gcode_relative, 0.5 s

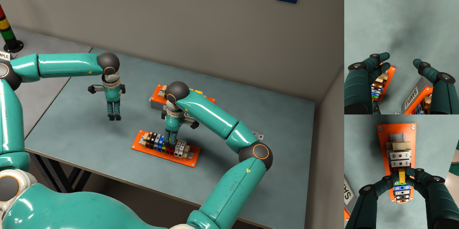R 495 -69 75, -9 2 -100, -100 0 9, 11, tips 0 -14 145, 12 15 146, -12 14 147. L 529 162 107, 0 0 -100, 94 33 0, 47, tips 0 32 145, 12 -32 147, -12 -31 147. Base. Camera -114 -260 1051, 58 19 -79, 33 -95 2

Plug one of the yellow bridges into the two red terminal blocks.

T1 G91 G1 X7.4 Y-7.9 Z20.6 A0.0 B0.0 C0.0 S25.9
T1 M100 (thumb) 0.0 -7.5 -0.4
T1 M100 (index) 0.0 3.4 0.1
T1 M100 (middle) 0.0 3.8 0.0
T2 G91 G1 X0.0 Y0.0 Z0.0 A0.0 B0.0 C0.0 S47.0
